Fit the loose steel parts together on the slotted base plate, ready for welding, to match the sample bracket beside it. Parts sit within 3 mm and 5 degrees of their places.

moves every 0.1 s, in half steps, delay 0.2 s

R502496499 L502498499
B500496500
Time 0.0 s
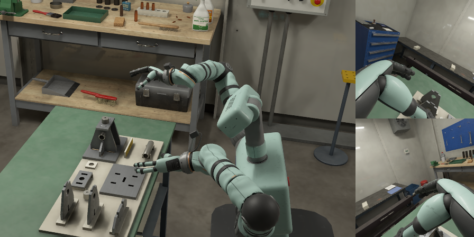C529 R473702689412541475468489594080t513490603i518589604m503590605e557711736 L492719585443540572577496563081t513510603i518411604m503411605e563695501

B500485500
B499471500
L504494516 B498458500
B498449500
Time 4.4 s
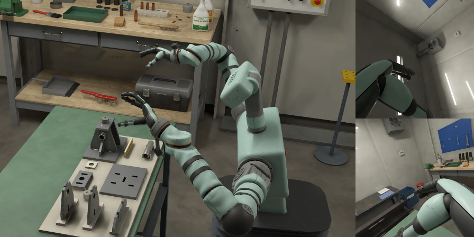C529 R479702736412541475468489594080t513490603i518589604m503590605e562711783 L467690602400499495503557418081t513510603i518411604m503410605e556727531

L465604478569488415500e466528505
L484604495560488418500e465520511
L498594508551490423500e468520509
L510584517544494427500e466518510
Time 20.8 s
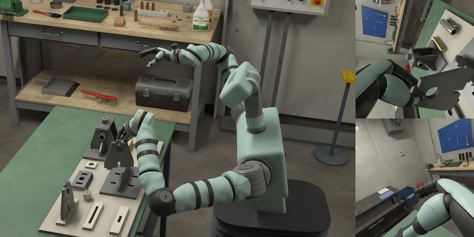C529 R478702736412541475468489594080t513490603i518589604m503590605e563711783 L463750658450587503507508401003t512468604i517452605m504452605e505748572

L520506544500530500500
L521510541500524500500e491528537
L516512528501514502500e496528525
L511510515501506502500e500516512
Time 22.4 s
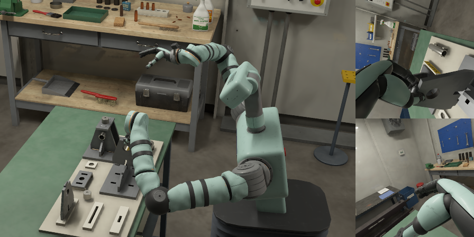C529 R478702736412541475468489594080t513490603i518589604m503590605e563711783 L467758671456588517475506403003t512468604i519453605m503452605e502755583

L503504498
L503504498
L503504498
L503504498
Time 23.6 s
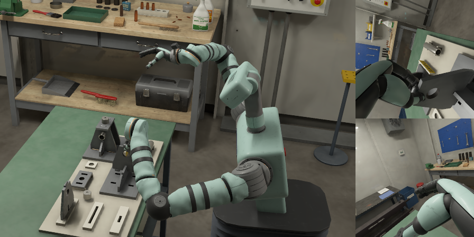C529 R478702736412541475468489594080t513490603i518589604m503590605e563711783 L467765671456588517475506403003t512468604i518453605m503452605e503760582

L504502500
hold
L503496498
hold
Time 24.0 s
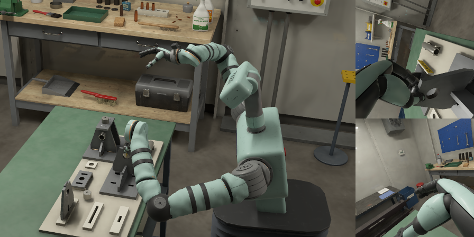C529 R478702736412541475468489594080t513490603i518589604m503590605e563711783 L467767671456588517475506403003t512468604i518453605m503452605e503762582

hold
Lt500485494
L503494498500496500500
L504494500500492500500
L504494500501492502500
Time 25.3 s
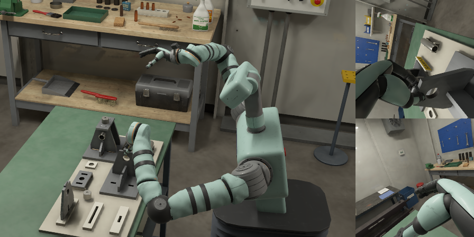C529 R478702736412541475468489594080t513490603i518589604m503590605e563711783 L467770671454588514481506402003t512468604i518452605m503452605e504763581

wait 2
L503498498t501489496i499506498m501504498
L503496498t500497499i500502499m500501499
Lt500501500i500499500m500499500
L502494499t500501500i500499500m500499500
L502484499t500502500i500498500m500498500
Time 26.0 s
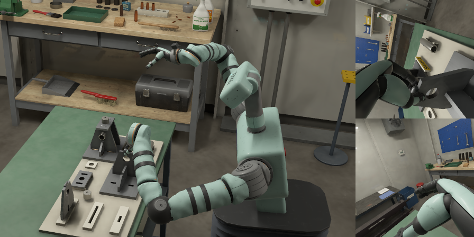C529 R479702736412541475468489594080t513490603i518589604m503590605e563711783 L467770671454588514481506402005t512469604i518452605m503451605e504763581

L501470497t500502500i500498500m500498500
L499450494500496500500t500507500i500494500m500494500
L494436490500490500500t501508500i500493500m500493500
L485440477500480500500
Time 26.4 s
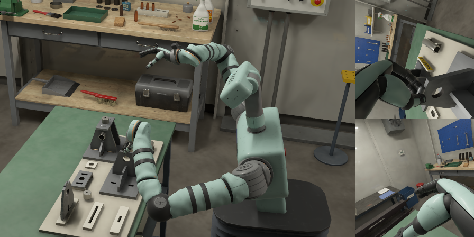C529 R479702736412541475468489594080t513490603i518589604m503590605e563711783 L467766671454588514482506402010t512471604i518449605m503449605e503761581

L473454465501472502500
L468466459499466503500
L468476459499464503500
L467484457499464503500
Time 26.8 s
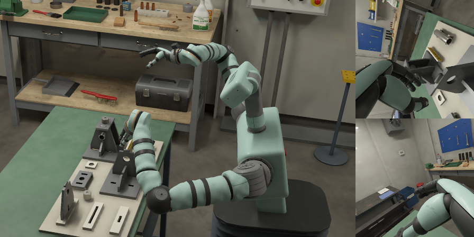C529 R479702736412541475468489594080t513490603i518589604m503590605e563711783 L462755665452587506499506400023t513478604i518443605m503443605e502752580

L467486457499464503500
L467488457499464503500m501500500
L464492456499464503500
L464494456499462503500
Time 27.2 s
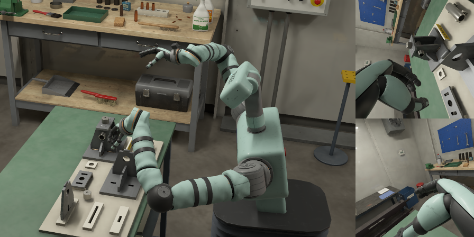C529 R479702736412541475468489594080t513490603i518589604m503590605e563711783 L454752655451587492526505404023t513479604i518443605m503442605e503747576

L466496455499464503500
L467498457499464503500
L464500456499464503500
L464502456499464503500
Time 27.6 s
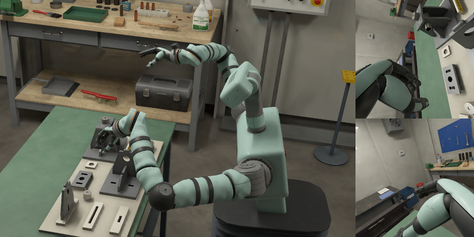C529 R479702736412541475468489594080t513490603i518589604m503590605e563711783 L447751646454586480548506413024t513479604i518443605m504442605e504744574

L464502456499464503500
L464504456499464503500
L464506456499464503500
L465508458499464503500
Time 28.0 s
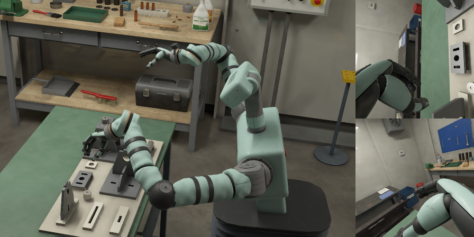C529 R479702736412541475468489594080t513490603i518589604m503590605e563711783 L437753635461586466573506432024t513479604i518443605m504442605e504742574

L465508458499464503500
L465510458498464501500
L465512458498464501500
L464520456499466503500
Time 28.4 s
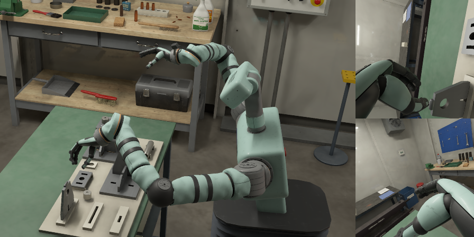C529 R479702736412541475468489594080t513490603i518589604m503590605e563711783 L429755625471585456589507455024t513479604i518443605m504442605e503742576

L466524460499472503500
L478524469499482503500
L490520483
L498510492
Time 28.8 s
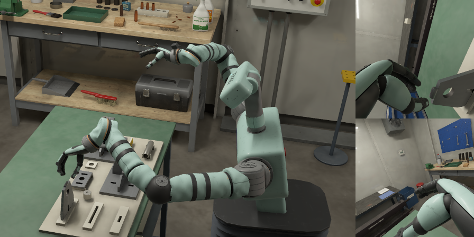C529 R478702736412541475468489594080t513490603i518589604m503590605e563711783 L421760616482585450597507477024t513479604i518443605m504442605e502742580

hold
hold
hold
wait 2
L503498501
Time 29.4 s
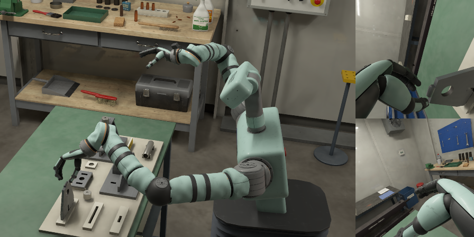C529 R479702736412541475468489594080t513490603i518589604m503590605e563711783 L420762615482584450597508478024t513479604i518443605m504442605e502744580

hold
L503496501500498500500
hold
hold
L503504498t500497500i499501500m500502500
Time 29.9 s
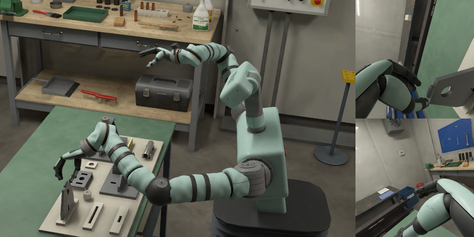C529 R479702736412541475468489594080t513490603i518589604m503590605e563711783 L420762615482584450597508478024t513479604i518443605m504442605e502744581

L503514498t500495500i499503500m500504500
L503524496t500495500
L501532497500502500500t500496500i500503500m500504500
L502528499t500496500i500503500m500504500
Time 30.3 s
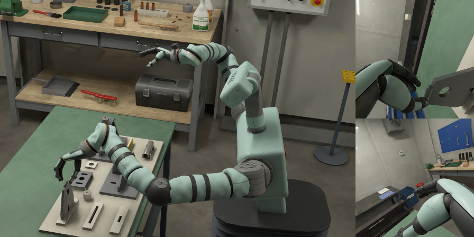C529 R479702736412541475468489594080t513490603i518589604m503590605e563711783 L420764615482584450597508478020t513477604i518444605m504444605e502745580

L503516501t500496500i500504500m500504500
L503508498t500496500m500504500
L503500498t500495500i500504500m500504500
Lt500495500i500504500m500504500
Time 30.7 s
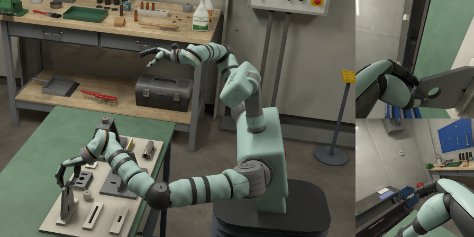C529 R478702736412541475468489594080t513490603i518589604m503590605e563711783 L420770615482584450597508478010t513472605i517448605m504449605e502748580

Lt500501500i500504500m500499500
Lt500499499i500501500m500501500
Lt501491497i500502499m500502499
Lt501484495i500506497m500505498
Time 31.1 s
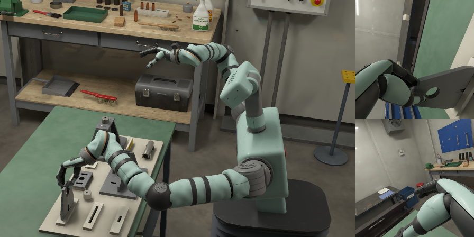C529 R479702736412541475468489594080t513490603i518589604m503590605e563711783 L420771615482584450597508478006t513470605i517452605m504451605e502748579

Lt502481493i500509496m500506497
Lt501483494
Lt501484494
L502486499
L504472500
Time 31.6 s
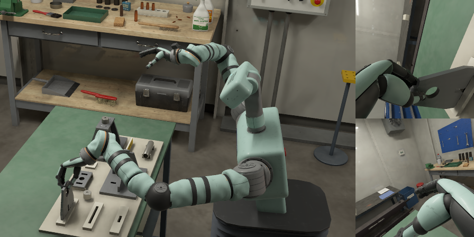C529 R479702736412541475468489594080t513490603i518589604m503590605e563711783 L420771615482584450597508478003t513467604i518452605m504452605e502748579

L513450507499508503500
L521438513499518503500
L530440520500528500500
L534454524500534500500
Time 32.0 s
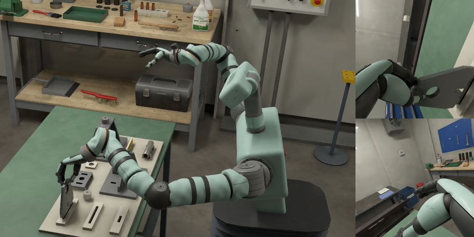C529 R478702736412541475468489594080t513490603i518589604m503590605e563711783 L421766615480584450597508475003t513467605i518452605m504452605e502746579

L536466528500536500500
L536474528502536499500
L536476528502536499500
L539478529500536500500
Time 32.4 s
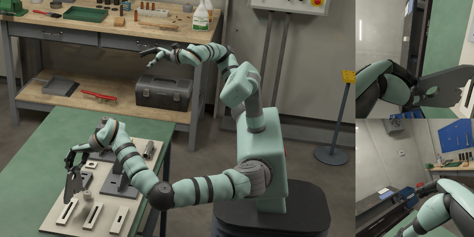C529 R479702736412541475468489594080t513490603i518589604m503590605e563711783 L427757621468584456588508453003t514467605i518452605m504452605e504744573

L540480530500536500500
L540482530500536500500
L540486530499536498500
L540488530501536497500
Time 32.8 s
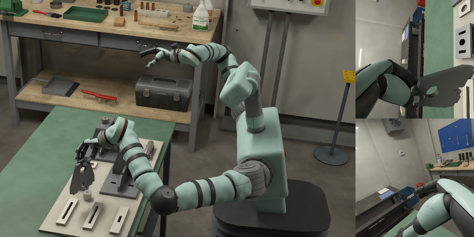C529 R478702736412541475468489594080t513490603i518589604m503590605e563711783 L434753628457584466572508431003t514467605i518452605m504452605e506744569

L540488530502536499500
L540488530502536499500
L540490530502536499500
L540492530502538499500
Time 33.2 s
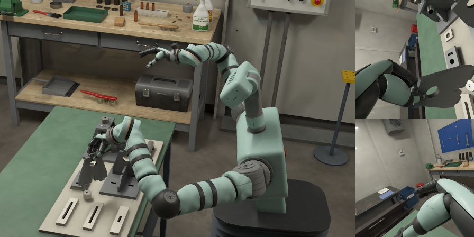C529 R478702736412541475468489594080t513490603i518589604m503590605e563711783 L441752634451584477553508416003t514467605i518452605m504452605e508745566

L540494530500538500500
L538494531500536500500
L538496531502536499500
L540496530502536499500
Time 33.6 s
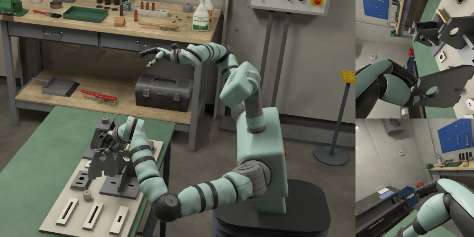C529 R478702736412541475468489594080t513490603i518589604m503590605e563711783 L450751642446584493524508403003t514467605i518452605m504452605e508747565

L540498530500536500500
L537502530500536500500
L537506530499532498500
L536510528501526497500
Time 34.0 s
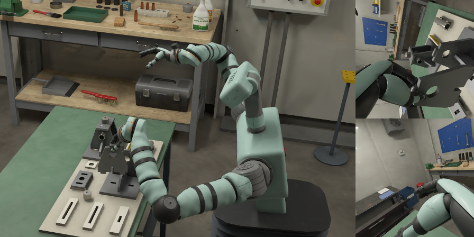C529 R478702736412541475468489594080t513490603i518589604m503590605e563711783 L458751649446584508497508400003t514467605i518452605m504452605e508749566

L527512519502516499500
L515510510
hold
L504496500
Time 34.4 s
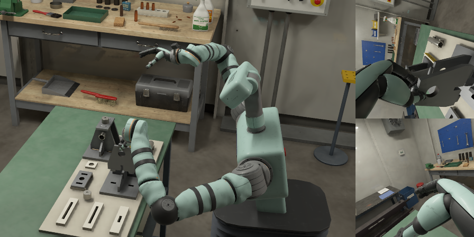C529 R478702736412541475468489594080t513490603i518589604m503590605e563711783 L464755656449584518478508403003t514467605i518452605m504452605e507753568

hold
hold
hold
L503498498496502500500
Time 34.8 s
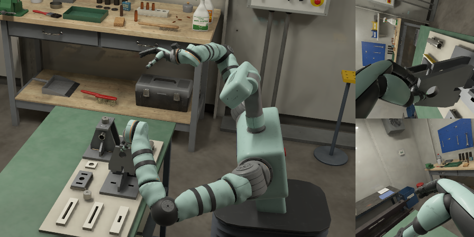C529 R478702736412541475468489594080t513490603i518589604m503590605e563711783 L465756656450584519478508403003t514467605i518452605m504452605e507754568

L501502497491504500500t499485494i499510496m500507497
L501504497493504499500
L503504498
L503502498
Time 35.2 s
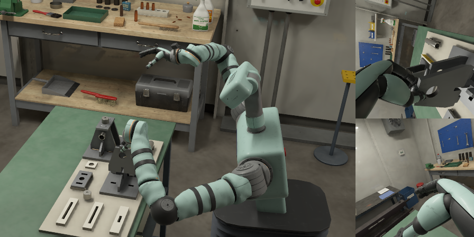C529 R478702736412541475468489594080t513490603i518589604m503590605e563711783 L465757656450585517476505403003t514467605i518452605m503452605e507753569

L503502498
L503504498
L504504500
L504504500
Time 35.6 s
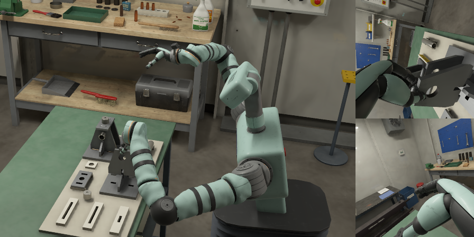C529 R478702736412541475468489594080t513490603i518589604m503590605e563711783 L464759656450585516476504403003t514468605i518452605m503452605e507754569

L503504498
L503504498
L503504498
L503504498
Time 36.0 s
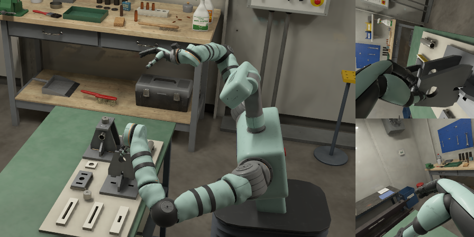C529 R478702736412541475468489594080t513490603i518589604m503590605e563711783 L464761656450585516476504403003t514468605i518452605m503452605e507755569

L504502500
L504502500
L504504500
L503504498
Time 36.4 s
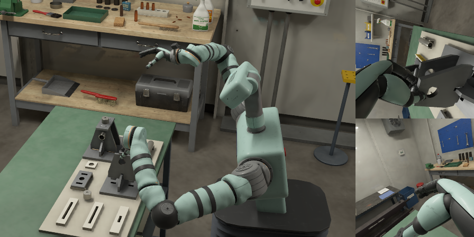C529 R478702736412541475468489594080t513490603i518589604m503590605e563711783 L464764656450585516476504403003t514468605i518452605m503452605e507757568

L503504498
L503502498
L503502498
hold
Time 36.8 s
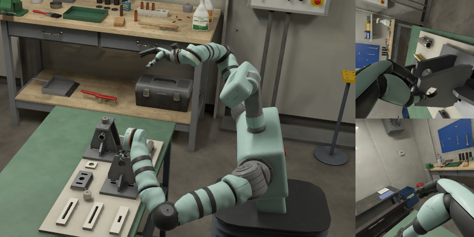C529 R478702736412541475468489594080t513490603i518589604m503590605e563711783 L464766656450585516476504403003t514468605i518452605m503452605e508758568

hold
hold
L504494500
L503498501t498485494
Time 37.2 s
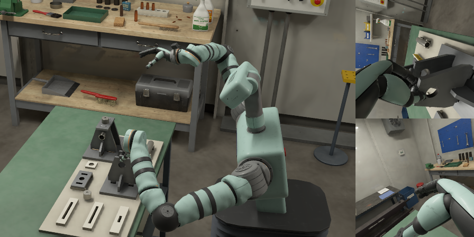C529 R478702736412541475468489594080t513490603i518589604m503590605e563711783 L464767656450585516476504403003t514468605i518452605m503452605e508759568

L503502501498502501500
L504502500
L504502500
L504504500
L503502498
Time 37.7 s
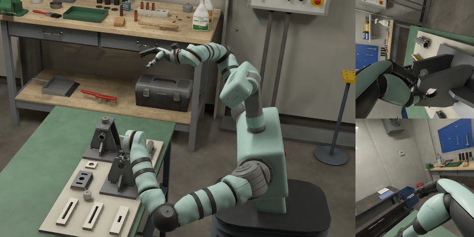C529 R478702736412541475468489594080t513490603i518589604m503590605e563711783 L464768656450585516475503403003t513468605i518452605m503452605e508760568

L503500498
L504498500
L504496500
hold
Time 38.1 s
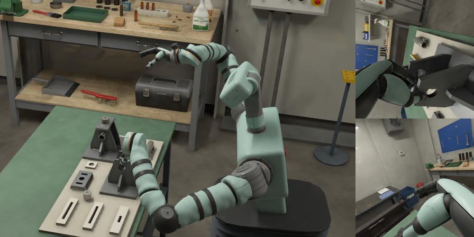C529 R478702736412541475468489594080t513490603i518589604m503590605e563711783 L464770656450585516475503403003t513468605i518452605m503452605e508761568

hold
L502496499t499492497i499505498m501503498
Lt501500500i500501500m500501500
Lt500501500i500499500m500499500
L503494498t500501500i500498500m500498500
L503486498t499501500i500498500m500497500
L502472499t499502500i500497500m500497500
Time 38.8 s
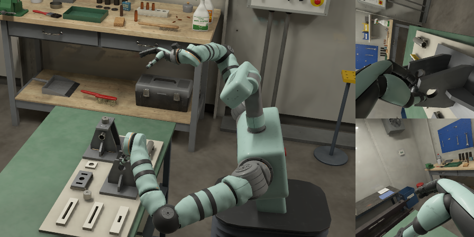C529 R479702736412541475468489594080t513490603i518589604m503590605e563711783 L465770656450585516475503403006t514470605i518451605m503451605e508761568

L504450503503496501500t499509499i500491500m500492500
L507434508504492500500t500514499i500486500m500487500
L512440521508484498500t500516500i500485500m500486500
L515454535513474495500i500491500m500490500
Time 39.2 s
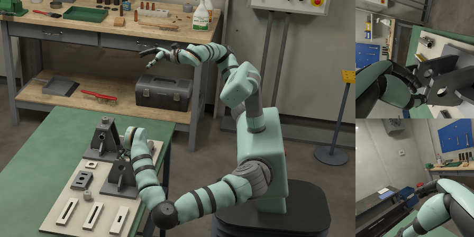C529 R478702736412541475468489594080t513490603i518589604m503590605e563711783 L465763657450585516477504403017t513475605i518444605m503445605e507757568

L517472543515470494500t500506500
L519488547515468494500
L520498548516468496500i499500500
L520506548516470496500
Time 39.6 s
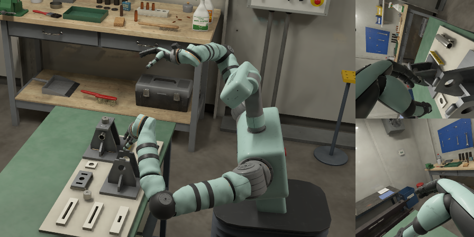C529 R479702736412541475468489594080t513490603i518589604m503590605e563711783 L467755663450586514493512401042t513488605i518433605m503433605e505751572

L520510548516470496500
L519512547516470496500
L519514547515470494500
L521516546515468494500e489522554
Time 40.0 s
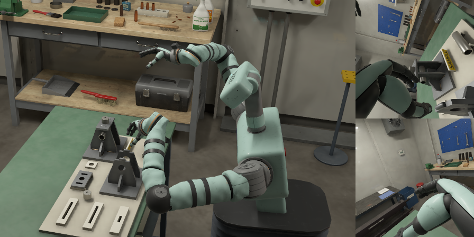C529 R479702736412541475468489594080t513490603i518589604m503590605e563711783 L471757676451586511521524405043t513488604i517433605m503433605e502751580

L520518544516468496500
L517520543516468496500
L519520542516470496500
L519522542516470496500
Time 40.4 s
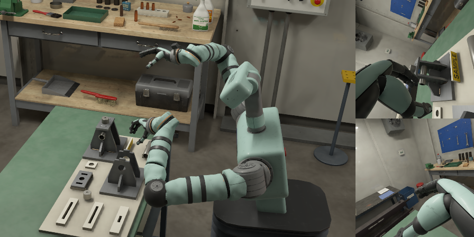C529 R479702736412541475468489594080t513490603i518589604m503590605e562711783 L475761686452587510544533417043t513488604i517433605m503433605e500755591

L518524540515468494500
L518524540515468494500
L518524540514470497500
L518526540514470497500
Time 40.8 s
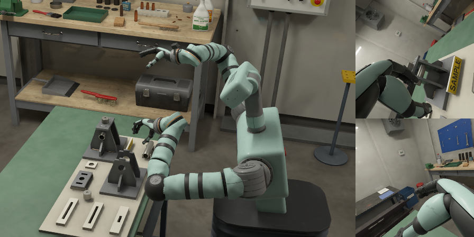C529 R479702736412541475468489594080t513490603i518589604m503590605e563711783 L479767696454588508564540434043t513488604i517433605m503433605e500760605

L517526539516468496500
L516526537516468496500
L516528537516470496500
L516532537516470496500e531524558
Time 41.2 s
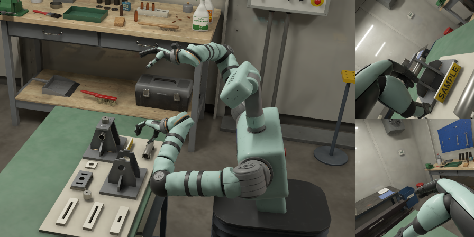C529 R479702736412541475468489594080t513490603i518589604m503590605e562711783 L482773705455589508579543456043t513488604i517433605m503433605e504766620

L518536536513472495500
L517538534511476496500e529512548
L512530525508486498500e514498529
L507520512503494501500e501490511
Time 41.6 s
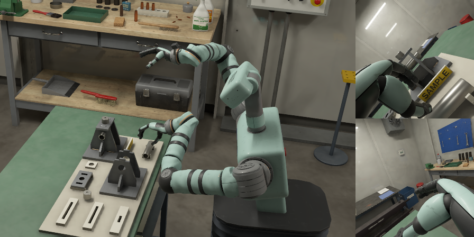C529 R479702736412541475468489594080t513490603i518589604m503590605e562711783 L485782713458590507588543479043t513488604i517433605m503433605e511773633

L504510503
hold
hold
hold
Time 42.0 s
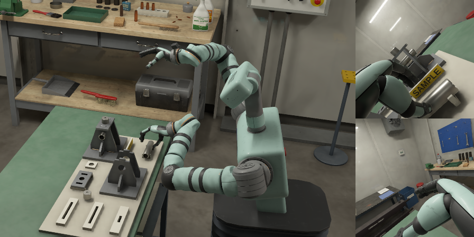C529 R478702736412541475468489594080t513490603i518589604m503590605e562711783 L486786716457590507589543485043t513488604i517433605m503433605e513772637

L503502496t500497500i500502500m500503500e495494496
L503510496502500499500t500495500i500505500m500505500e492490493
L503520496t500495500m500505500e492488493
L503526496502500499500t500495500i500504500m500505500e494496494
L503522496t500496500i500505500m500505500e499502494
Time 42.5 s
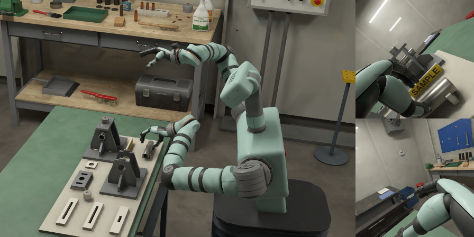C529 R479702736412541475468489594080t513490603i518589604m503590605e562711783 L486788716457590508589543485038t513486604i517435605m503435605e512772637

L503514496t500496500m500505500
Lt500501500i500504500m500505500
Li500504500m500505500
Li500504500m500505500
